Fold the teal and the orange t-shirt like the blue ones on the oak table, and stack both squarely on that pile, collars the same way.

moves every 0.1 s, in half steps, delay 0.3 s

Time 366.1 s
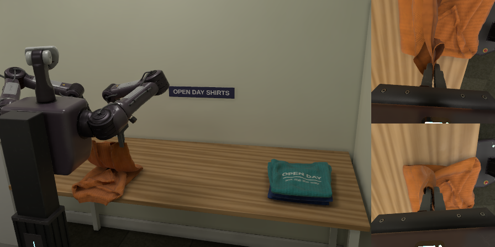C519 R413680692503600508473509404005e466588643 L365680704502600508473508404004e294586690

hold
hold
hold
hold
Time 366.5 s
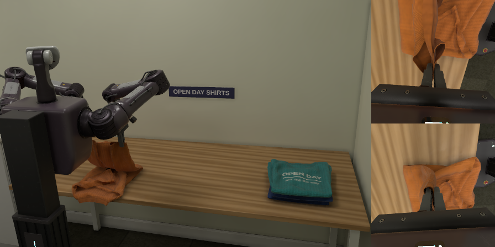C519 R413680691503600509473509404005e466588643 L364680703502600508473509404004e293586690

hold
hold
hold
R498504491 L498506491
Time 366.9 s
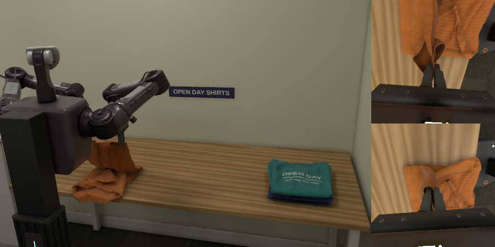C519 R413680692503600508473509404005e466588643 L365680703502600508473508404004e294586690

R496512484502500499500 L496512484502500499500
R494522476504500499500 L492520475504500499500
R492528469506500500500 L492528469505500497500
R491532464506500500500 L491532462507500498500
